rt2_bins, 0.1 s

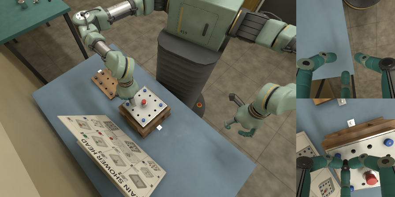R 480 -111 135, -1 0 -100, -46 89 0, 11, tips 0 -14 132, 12 7 132, -12 6 132. L 370 345 169, 0 0 -100, -100 -7 0, 39, tips 0 27 146, 24 -14 147, -24 -14 147. Base. Camera 744 160 818, -40 -26 -88, -52 85 -1

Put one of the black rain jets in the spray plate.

0 131 132 126 128 128 128 255 128 128 128 128 128 128 129 127 127 128 128 128 128 128 128 183 128 128 128 128 128 128 128 128 128 128 128 128
